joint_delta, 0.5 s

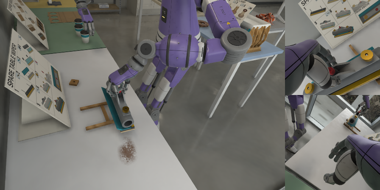R joints 61 67 -70 86 115 -68 -91, 378 -304 914, -1 0 -100, -10 99 0, 41, tips 16 19 124, 24 75 125, 6 74 125, -10 40 66. L joints 22 69 -35 118 33 -53 49, 405 307 917, -1 0 -100, -100 2 1, 26, tips 15 -22 124, 24 -63 126, 7 -64 125, -10 -42 56. Torso joints 522. Base. Camera 615 851 1428, -39 -64 -66, -90 43 11

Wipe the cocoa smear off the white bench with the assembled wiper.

R499500500500500500500501t500500500i500500500m500500500r500500500 L516571503343687641331485t503469490i497517494m498515493r500499500 B500500500
